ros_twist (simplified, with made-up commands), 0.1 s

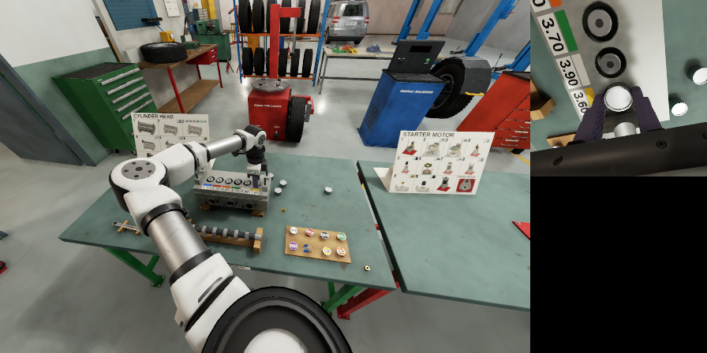R 774 123 934, 1 0 -100, 100 1 1, 34. Base. Camera 251 12 1477, 71 10 -69, 14 -99 0

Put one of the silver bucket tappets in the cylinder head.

twist: {linear: {x: 0.000, y: 0.000, z: 0.000}, angular: {x: 0.00, y: 0.00, z: 0.00}}
gripper: {position: 0.050}
cmd_vel: {linear: {x: 0.000, y: 0.000}, angular: {z: 0.00}}
